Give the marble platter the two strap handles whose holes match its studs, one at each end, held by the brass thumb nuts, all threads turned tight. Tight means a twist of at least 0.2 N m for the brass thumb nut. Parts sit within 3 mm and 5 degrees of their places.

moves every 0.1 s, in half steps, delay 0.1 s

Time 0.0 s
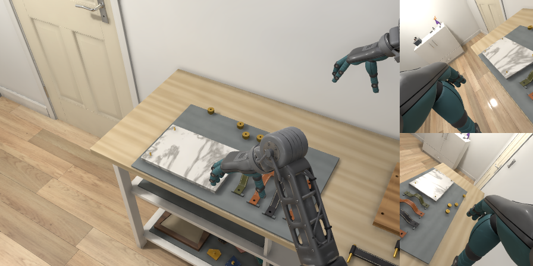C543 R605687496500600500416500554096t515488623i521606624m504606625r487607622e705683471 L517699412501600499585499447096t515512623i521394624m504394625r487393622e564707334

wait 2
Li501500500r500511501
Li502500500m501500500r500542494
Li502500500m502500500r502563467
Lr503549448
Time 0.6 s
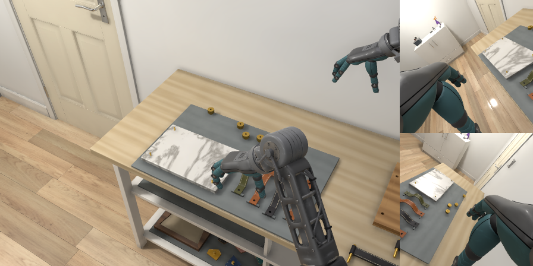C543 R605687496500600500416500554096t515488623i521606624m504606625r487607622e705683471 L517699412501600499585499447096t515512623i523395624m505394625r488440612e564707334

Lr502521457
Lr501502478
Lr500499492
hold
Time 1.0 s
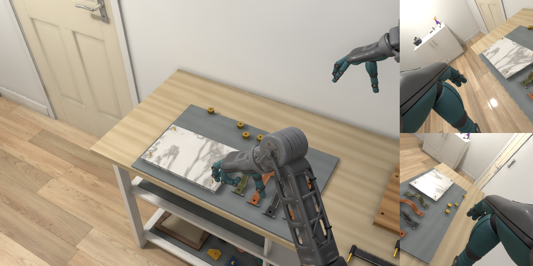C543 R605687496500600500416500554096t515488623i521606624m504606625r487607622e705683471 L517699412501600499585499447096t515512623i523394624m506394625r490460567e564707334

hold
Ri501500500r500489501
Ri502500500m501500500r500458494
Rm502500500r502437467
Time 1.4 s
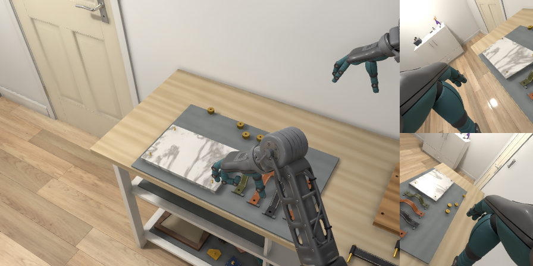C543 R605687496500600500416500554096t515488623i522605624m504606625r487588622e705683471 L517699412501600499585499447096t515512623i523394624m506394625r490460566e564707334

Rm502500500r503451448
Ri501500500r502480459
Rr501497481
Rr500499493
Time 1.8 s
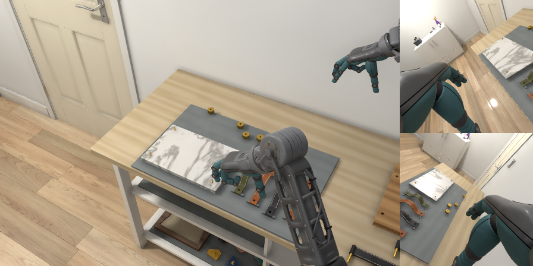C543 R605687496500600500416500554096t515488623i524605624m506606625r490540571e705683471 L517699412501600499585499447096t515512623i523394624m506394625r490460566e564707334

Rr500500495
R500494500 L500494500
R500482500e500482500 L500482500e500482500
R500466500e500464500 L500464500e500464500
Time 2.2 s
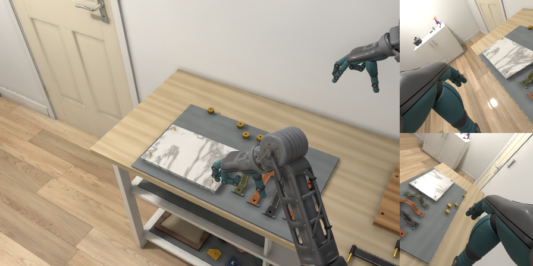C543 R606686496500600500416500554096t515488623i524605624m506606625r490540567e705681472 L517698412501600499585499447096t515512623i523394624m506394625r490460566e563706335

R500452500e499452502 L500450500e499452502
R500446500e497452505 L500448500e498452504
R500448500e498454504 L500450500e498454504
R500456500e500456500 L500456500e500456500
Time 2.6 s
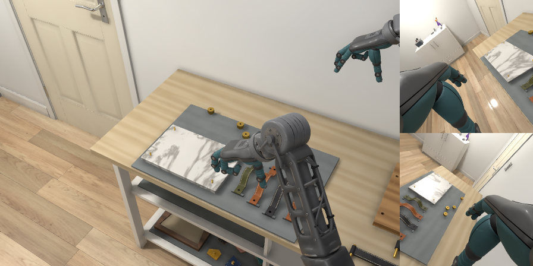C543 R605675496500600500416499554096t515488623i524605624m506606625r490540566e705671472 L517687412500600500585499447096t515512623i523394624m506394625r490460566e563696335

R500458500e500458500 L500458500e500456500
R500460500e501458498 L500460500e501458498
R500470500e504462493 L500470500e503460495
R500486500e504478493 L500486500e505476494
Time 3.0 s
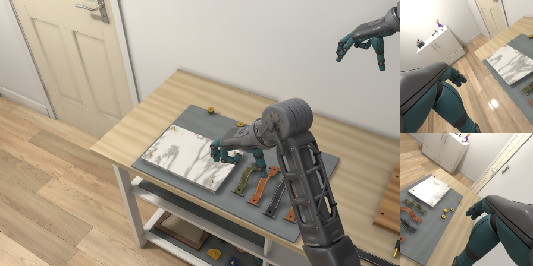C543 R605667496500600500416499554096t515488623i524605624m506606625r490540566e705663472 L517679412501600500585499447096t515512623i523394624m506394625r490460566e563687335

hold
hold
hold
hold
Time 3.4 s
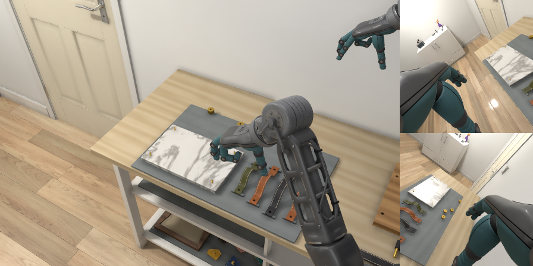C543 R605667496500600500416500554096t515488623i524605624m506606625r490540566e705662471 L517679412501600499585499447096t515512623i523394624m506394625r490460566e564686334

R498508495500498500500t500501500i500499500m500499500 L509504496500506500500t500499500m500501500e497504487
R499520488500494500500t500505501i500496501m500495500 L522512491500512500500t500496501i500503501m500504500e493506470
R497542476500490500500t500508502i500493502m500496500r500501499 L540526482500524500500t500494502i500506502m500503501e489510438
R494560468500486500500t500507501i500493501m500496500 L559538476500534500500t500494501i500507501m500505500e487510415
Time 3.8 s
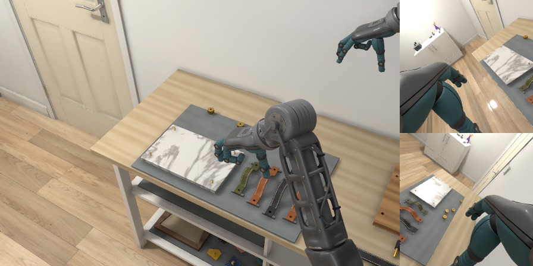C543 R605671494500600501414499551094t515493624i524601625m506603625r490540566e706664469 L521681411500600500580500440096t515509624i523397625m506397626r490460566e563687328

R493582456500480500500t500505500i500495500m500495500 L579550469500544500500m500504500e504514403
R493594452500476500500t500504500i500492499m500489500 L592558466501552498500t500496500i501503500m500504500
R493600447500474500500t500504500i500497500m500495500r500500501 L597562464501556498500t500496500i501503500m500505500
R493600447500474500500t500510500i500492500m500491500 L595562463500556500500t500496500i500504500
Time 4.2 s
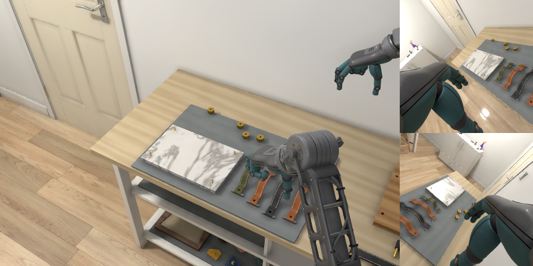C543 R604690484500600501407500536079t515499625i524592625m506594625r490541566e711668460 L539692404500600500554500416084t515502625i524404626m506402626r490460566e566691308

R492600446499474502500t500510500i500495500m500495500 L595560463500554500500t500496500m500504500
R492600446499476502500t500508500i500491500m500490500 L597560464500554500500t500496500i500508500m500510500
R492600449500476500500t500503500i500499500m500497500r500500499 L597560464501556498500t500496500i500503500m501505500
R492598449500476500500t501513499i500494500m500493499r500500497 L595560463501556498500t500491500i500507500m501508500
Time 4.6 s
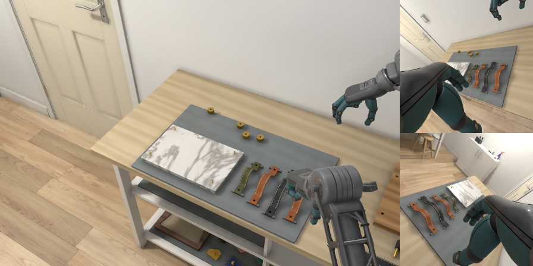C543 R602711473500600500402500519061t515509625i524585626m506585625r490541566e714670454 L559705396500600500517500401071t515497625i524411626m506411626r490460566e572689290

R493586456500478500500t500508500m500495500r500499500 L592560464500554500500t500491500i500503500m500505500
R495572461500482500500t500503500i500490500m500490500 L595562463500554500500t500492500i500508500m500505500
R496550473500486500500t499502500i500495500m500496500 L597562464500556500500t500497500i500508500m500505500
R497530483499492502500i500495500m500495500 L592560464498554499500t500497500i500508500m500505500
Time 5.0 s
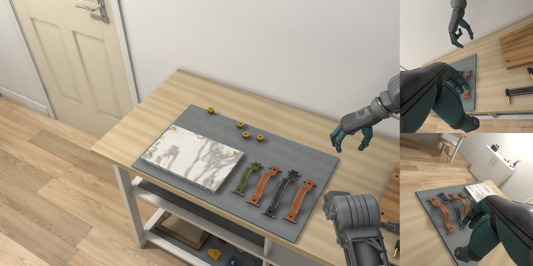C543 R601726465500600500400500506045t515517624i524576626m506577625r490540566e713672452 L579717388499600500478500403055t515488625i524419626m506417626r490460566e573685278

R498514495t500507499i500497499r500501499 L583554469498548499500t500497500m500505500
R500504500500498500500t500501500i500499500r500501500 L572546474500542500500t500497500i500504500m500505500
R500500500t501507499i500496499m500497499r500500499 L550532481501530498500t500496500m500505500
Rt500498500i500501500m501500500r500500501 L531520489501518498500t500496500
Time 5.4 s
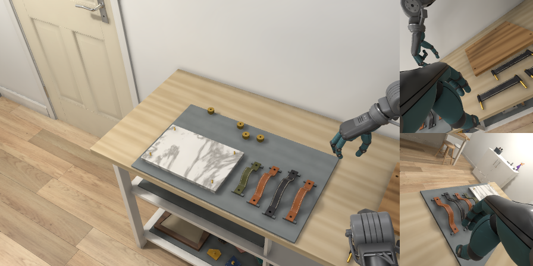C543 R600728465500600501400500504037t515521624i524573625m506574625r490540566e713672452 L594727383500600500450500414045t515485625i524425626m506424626r490460566e572683274

Ri500501500m500501500 L512508495500508500500t500499499i500502499
Lt500493499i500504499m500504499r500500499
Lt500498500i500500499m500501500r500501500
Li500499500m500499500
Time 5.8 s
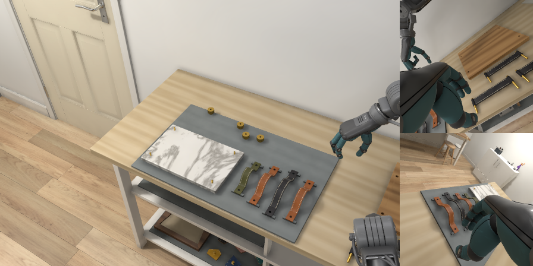C543 R600728465500600500400500504040t515519624i524574625m506574625r490540566e713672452 L595728382500600500447500415037t515479624i524428625m506427625r490460565e572683274

L500500500r500500501
Lm500499500 B502500498
B505500493
B509500487
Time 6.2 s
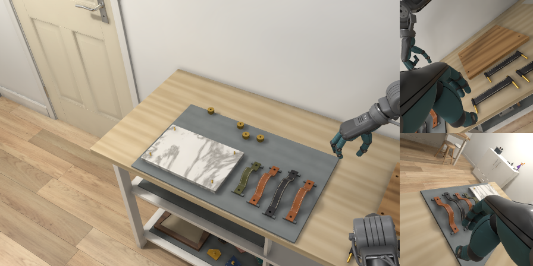C543 R601728465500600500400500504040t515519624i524574625m506575625r490540566e713672452 L595728383500600500446500416040t515480624i524426625m506425625r490460566e571683275

B513500482
B518500478
B522501473
B526502467
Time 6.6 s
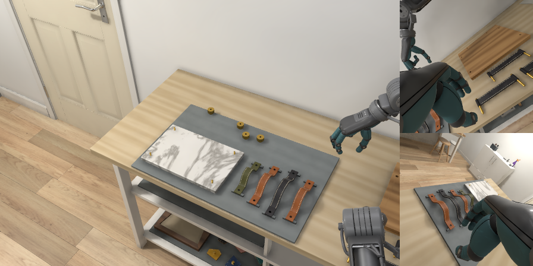C543 R601728471500600500401500510040t515519624i524574625m506575625r490540566e713672451 L591728389500600500441500419040t515480624i524426625m506425625r490460566e560683283

B530502462
B534503458
B539505455
B543507450
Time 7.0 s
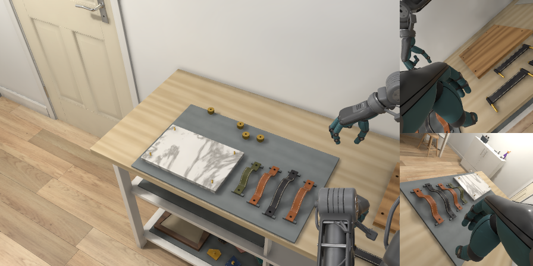C543 R603728482500600500402500522040t515519624i524574625m506575625r490540566e711672449 L582728401500600500432500427040t515480624i524426625m506425625r490460566e539683300

B547509446
B551511442
B555514439
B558518436
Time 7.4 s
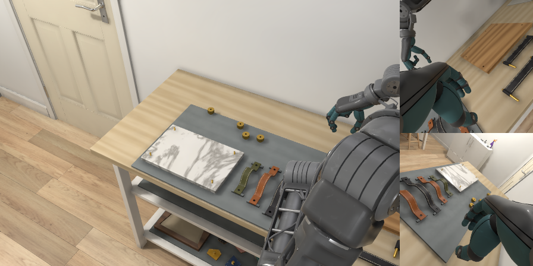C543 R603728495500600500407500538040t515519624i524574625m506575625r490540566e705672444 L570728419500600500421500439040t515480624i524426625m506425625r490460566e511683326

B560523434
B563527432
B565530429
B565534427
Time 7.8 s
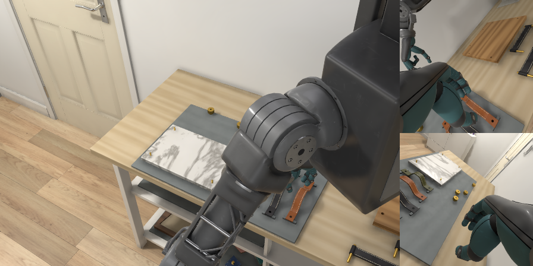C543 R601728508500600500417500555040t515519624i524574625m506575625r490540566e691672439 L554728440500600500411500455040t515480624i524426625m506425625r490460566e478683360

B564540426
B563544425
B563547424
B560551424
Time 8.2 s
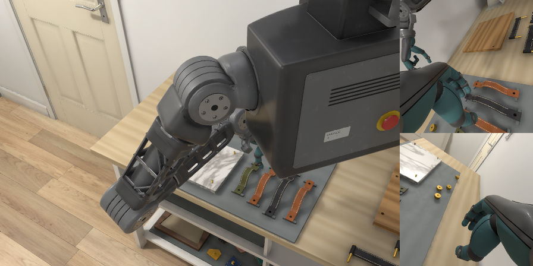C543 R598728518500600500430500572040t515519624i524574625m506575625r490540566e671672431 L537728461500600500403500476040t515480624i524426625m506425625r490460566e446683400

B557555424
B553557425
B549558426
B544559427
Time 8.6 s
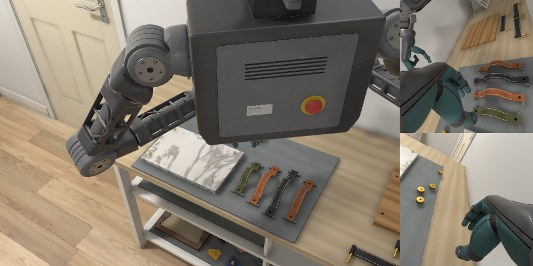C543 R592728523500600501447500585040t515519624i524574625m506575625r490540566e644672422 L520728481500600500400500497040t515480624i524426625m506425625r490460566e418683441

B540560428
B536559430
B531558432
B526556435
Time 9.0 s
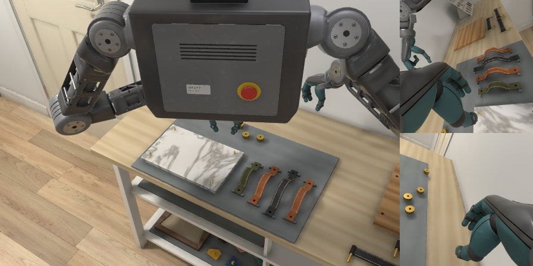C543 R585728524500600501466499594040t515519624i524574625m506575625r490540566e616672414 L506728497500600500402500517040t515480624i524426625m506425625r490460566e398683478

B521554438
B518550441
B515547445
B511543448
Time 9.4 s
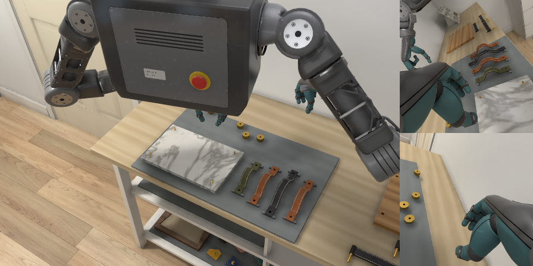C543 R577728521500600500482500598040t515519624i524574625m506575625r490540566e589672407 L496728508500600500406500534040t515480624i524426625m506425625r490460566e385683508

L501500498 B508539452
B506535456
B505531461
B503527466
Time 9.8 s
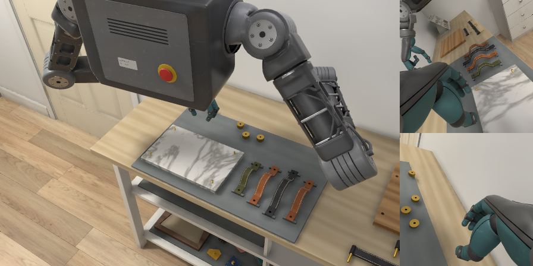C543 R572728516500600500495500600040t515519624i524574625m506575625r490540566e569672402 L489728514500600500411500546040t515480624i524426625m506425625r490460566e380683528

B502523471
B501519475
B501515480
B500511485
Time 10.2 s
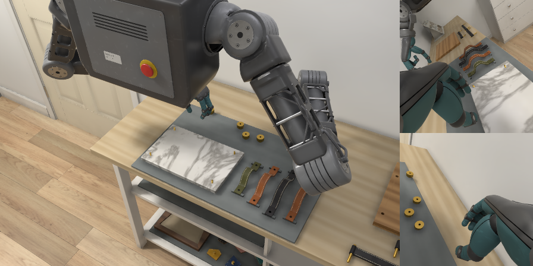C543 R568728513500600500503500600040t515519624i524574625m506575625r490540566e557672399 L485728517500600500415500552040t515480624i524426625m506425625r490460566e377683539

B500507491
hold
hold
hold
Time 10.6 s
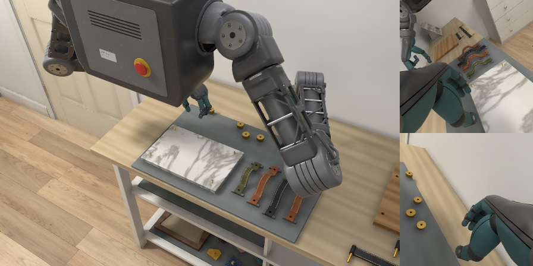C543 R567728512500600500504500600040t515519624i524574625m506575625r490540566e554672399 L485728517500600500416500554040t515480624i524426625m506425625r490460566e377683541

R500500500
hold
hold
hold
R500500487500494500500 L509500491
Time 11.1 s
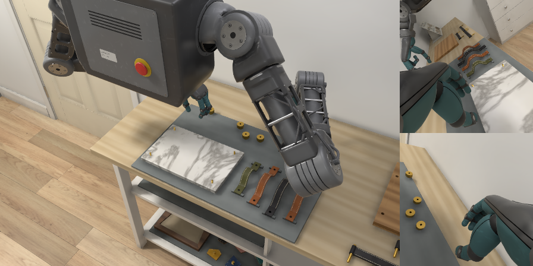C543 R567728512500600500504500600040t515519624i524574625m506575625r490540566e554672399 L485728517500600500416500554040t515480624i524426625m506425625r490460566e377683541

R499500470500486500500 L522500480
R502500438500472500500 L545500460
R503500414500458500500e548394446 L563500442
R504502392500448500500e546374445 L580500427
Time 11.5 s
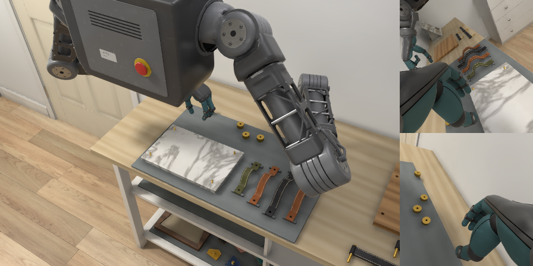C543 R567728504500600500490500600040t515519624i524574625m506575625r490540566e561658391 L491728512500600500416500554040t515480624i524426625m506425625r490460566e386689537

R502502382499442502500e525388452 L587500419
R501514379499438502500e483438455 L590500416
R501528379500438500500e436498458 L590502416
R499552378500438500500e413542469 L590512416
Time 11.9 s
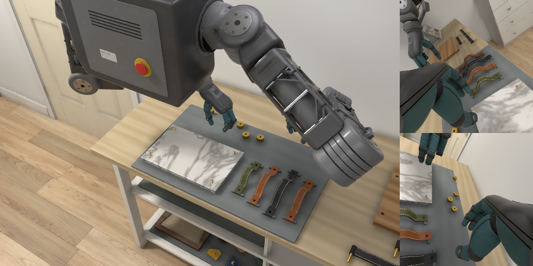C543 R568729480501600500451500587040t515519624i524574625m506575625r490540566e558644381 L509728495500600500416500554040t515480624i524426625m506425625r490460566e406696526

R497572379500438500500e412562487 L593528415500500500500
R496582397499446502500e436560503 L592552417
R496582419499458502500e474540511 L591574419e592492470
R499564450499472502500 L576584431e588486507
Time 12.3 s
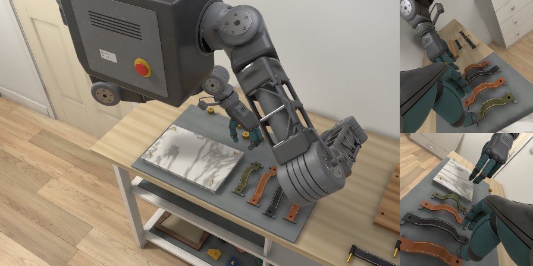C543 R568744457500600501421500561040t515519624i524574625m506575625r490540566e545655380 L528735478500600500416499554040t515480624i524426625m506425625r490460566e426697516

R499542475498486499500 L561580450e581482530
R499520493498494499500 L535564471e558484527
L514544485e531490518
L505522496e511496510
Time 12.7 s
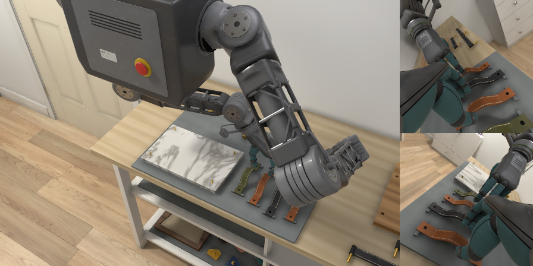C543 R568751452500600500415500553040t515519624i524574625m506575625r490540566e546656381 L539750468500600501416499554040t515480624i524426625m506425625r490460566e439694520

L502508501
hold
hold
R503504499 L497504501e501500507
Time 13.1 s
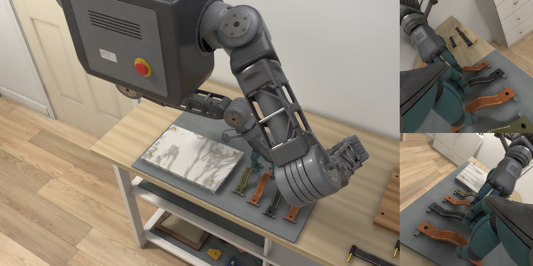C543 R567751452500600500415500553040t515519624i524574625m506575625r490540566e546656382 L539752467500600500416500554040t515480624i524426625m506425625r490460566e439694521

R504508500t500504500i500496500m500496500 L497508501t500496500i500504500m500505500e505498512
R504514500 L499514502t500495499i500501500m500502499r500500499e508496515
R502518501t500501500i500500501m501500500 L500518500t500497500i500503500m500503500e509496513
R500520500t500503500i500499500m500499500r500500498 L500520500t500497500i500501500m500502500e510496512
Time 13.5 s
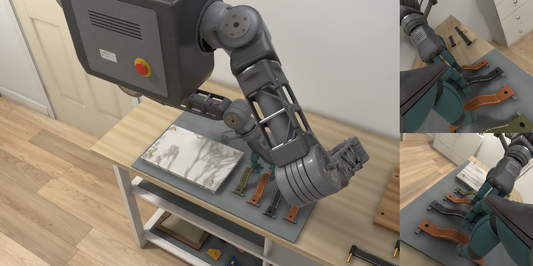C543 R568754452500600500415500553034t515522624i524571625m506572625r490540566e546658383 L539754468500600500416500554033t515476624i524428625m506428625r490460566e440693523

R498520499t500501501r500500499 L500522500t500500501i500502500e511496510
R500516500t500503500i500497499m500498500r500500499 L500516500t500497500i500502500e508496506
R500510500t500499500i500499500m500501500r500500501 L500510500t500501500i500501500
R500504500t499500500m500499500 Lr500500501
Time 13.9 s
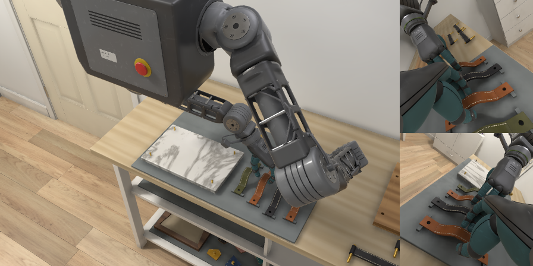C543 R568757452500600500415500553031t515524624i524570625m506571625r490540565e546659384 L539758467500600500416500554029t515475624i524431625m506430625r490460566e442692525

Rt500499500
hold
Rt500506500i500495500m500495500 Lt500495500i500505500m500505500
Rt500510500m500491500 Li500509500
Rt500504500i500495500m500496500 Lt500495500i500504500m500505500
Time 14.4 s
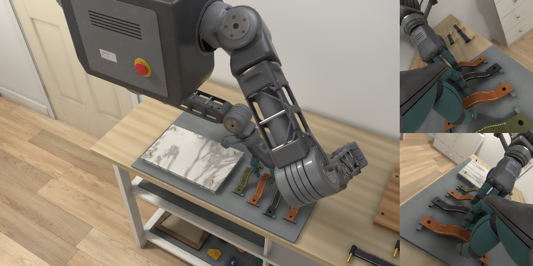C543 R568757452500600500415500553026t515526624i524567625m506567625r490540566e546659384 L539758467500600500416500554026t515474624i524433625m506433625r490460566e442692525

Rt500499500i500495500m500501500 Lt500495500i500502500m500505500
Rt500502499i500499499m500499499 Lt500498500m500501500r500500499
Rt501507498m500497499r500500498 Lt500496498i500503499m500501499r500500498
Rt501507499r500500497 Lr500500497
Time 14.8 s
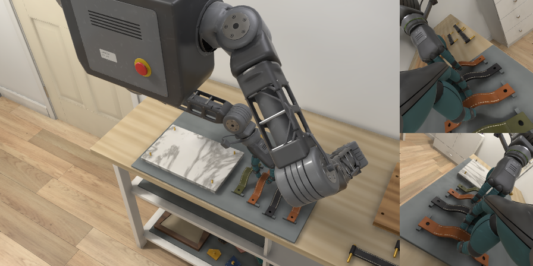C543 R568757452500600500415500553022t515528624i524565625m506565625r490540566e546659384 L539758467500600500416500554022t515472625i524436626m506436626r490460566e442692525

Rt501505499i500499500r500500497 Lt500494498i499505499m500503499r500500497
Ri500497500r500500497 Lt500494499r500500497
Rr500501498
Rt499504499r500501498
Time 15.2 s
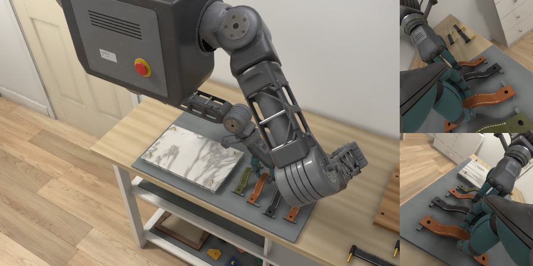C543 R568757452500600500415500553021t516529624i524565625m506565625r490541562e546659384 L539758467500600500416500554021t515472624i524437625m507436625r490460562e442692525

Lt501494499i500503499r500499499
L500492500
L496484503
R499492502 L484466510
